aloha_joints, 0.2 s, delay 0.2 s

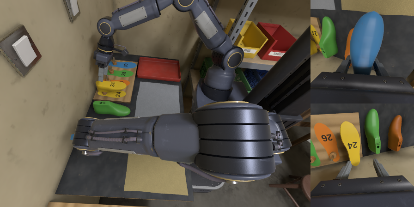R joints -11 52 -12 63 4 54 2, 650 -121 918, 18 26 -95, -1 97 26, 63. L joints 12 48 11 79 -10 43 2, 601 184 861, 19 -34 -92, 0 94 -35, 62. Torso joints 493. Base. Camera 423 419 1414, -6 -62 -78, -99 -4 10
[0.206, 0.832, 0.189, 1.387, -0.177, 0.747, 0.030, 0.57, -0.198, 0.916, -0.204, 1.105, 0.075, 0.951, 0.031, 0.57, 0.493, 0.000, 0.000, 0.000]

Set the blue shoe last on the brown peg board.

[0.482, 0.842, 0.553, 1.507, 0.105, 0.720, -0.153, 0.48, 0.105, 0.808, 0.107, 1.314, 0.414, 0.892, -0.245, 0.70, 0.492, 0.000, 0.000, 0.000]
